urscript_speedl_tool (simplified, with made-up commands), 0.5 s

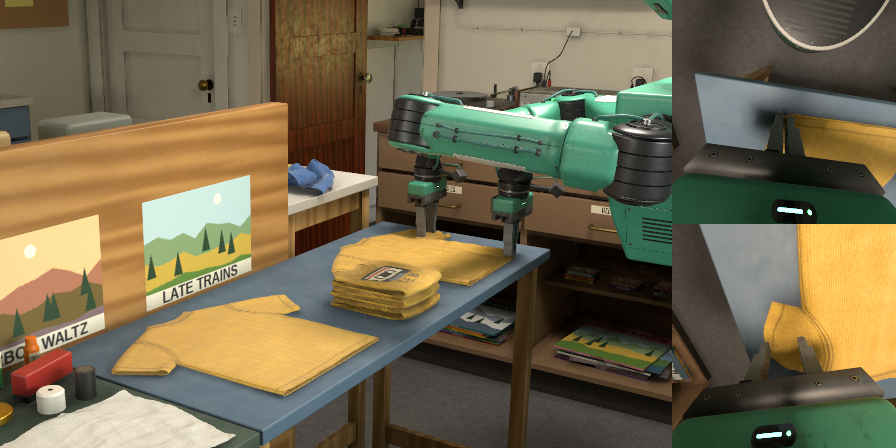R 219 564 2115, 0 100 0, -55 0 -84, 40. L 382 557 1928, -1 100 1, -57 0 -82, 4. Base. Camera 579, 0 25 97, 100 -1 0

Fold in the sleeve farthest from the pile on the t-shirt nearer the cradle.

right: speedl(in_tool([0.000, 0.006, 0.002, 0.00, 0.00, 0.00]), a=5)
right: rq_move(185)
left: speedl(in_tool([0.000, 0.000, 0.001, 0.00, 0.00, 0.00]), a=5)
left: rq_move(255)
set_base([0.000, 0.000, 0.000])
